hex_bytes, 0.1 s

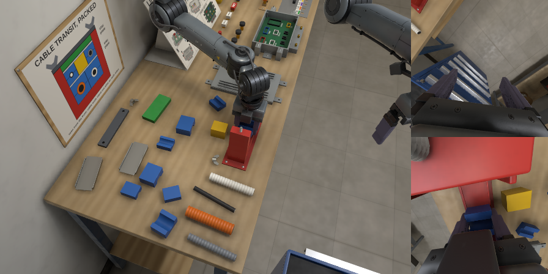R 134 839 636, 0 100 0, -94 0 34, 50. L 459 617 453, 0 100 0, 96 0 27, 94. Base. Camera 894, 0 81 58, 100 0 0

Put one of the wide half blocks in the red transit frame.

8047FB81B80080080093C800800800800800800000800800800
